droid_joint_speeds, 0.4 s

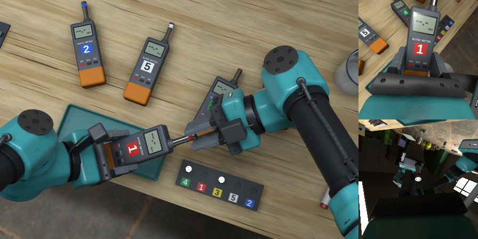R joints -11 46 77 46 79 33, 623 -4 175, -34 85 -40, -71 -52 -48, 19. L joints -2 29 107 57 36 -115, 584 126 128, 31 -75 -59, -93 -37 -1, 55. Camera 491 11 920, 21 2 -98, 11 -99 0

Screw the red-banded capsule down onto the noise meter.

[0.00, 0.00, 0.00, -0.01, 0.00, -1.99, 0.80, 0.00, 0.00, 0.00, 0.00, 0.00, 0.00, 0.52]
